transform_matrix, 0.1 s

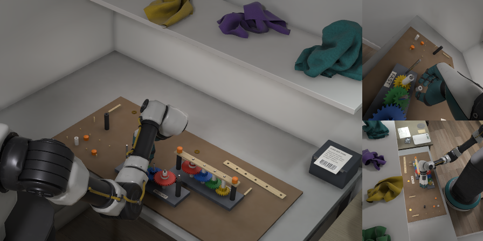R 569 -281 38, 0 0 -100, 61 79 0, 22, tips 15 28 125, 21 65 126, 4 65 126, -13 65 122, -28 68 110. Base. Camera -853 -563 1263, 80 10 -60, 16 -99 5
matrix: -0.794 0.608 -0.005 0.569 0.608 0.794 0.003 -0.281 0.006 -0.001 -1.000 0.038; gripper: 0.022; thumb: 0.015 0.028 0.125; index: 0.021 0.065 0.126; middle: 0.004 0.065 0.126; ring: -0.013 0.065 0.122; little: -0.028 0.068 0.110
base: 0.000 0.000 0.000

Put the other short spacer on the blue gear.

matrix: -0.793 0.609 -0.003 0.569 0.609 0.793 0.002 -0.281 0.004 0.000 -1.000 0.027; ring: -0.013 0.066 0.122
